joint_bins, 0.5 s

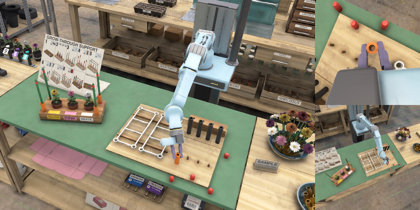R joints -8 70 -8 59 70 34 -103, 839 133 77, 58 44 -69, 61 -79 0, 21. Torso joints 572. Base. Camera 1701 329 1064, -73 -27 -63, -39 92 5

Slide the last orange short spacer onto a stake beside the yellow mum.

131 123 129 134 127 130 124 0 128 128 128 128
